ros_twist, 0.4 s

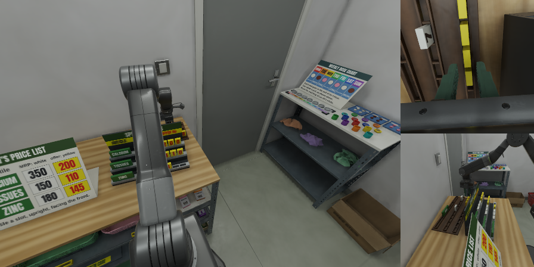R 683 -175 106, 0 0 -100, -99 12 0, 26. Base. Camera -90 -35 733, 68 -31 -66, -41 -91 0

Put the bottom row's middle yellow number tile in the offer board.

twist: {linear: {x: 0.001, y: 0.000, z: -0.053}, angular: {x: 0.00, y: 0.00, z: 0.00}}
gripper: {position: 0.026}
cmd_vel: {linear: {x: 0.000, y: 0.000}, angular: {z: 0.000}}
